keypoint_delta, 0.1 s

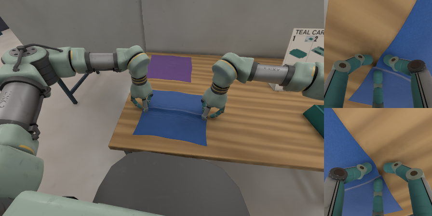R 208 463 363, -1 100 0, 34 0 -94, 27, tips 0 -21 146, 18 10 147, -20 11 146. L -87 462 414, 1 100 0, 65 -1 76, 26, tips 0 20 147, 17 -10 147, -19 -11 147. Base. Head 9 49. Camera 1278, 0 75 66, 100 0 0

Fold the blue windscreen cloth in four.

R498502500505501491499500508t500505500i495497500m504498500 L503502500492501491504500505t500494500i495503500m504502500 B500500500 E501500
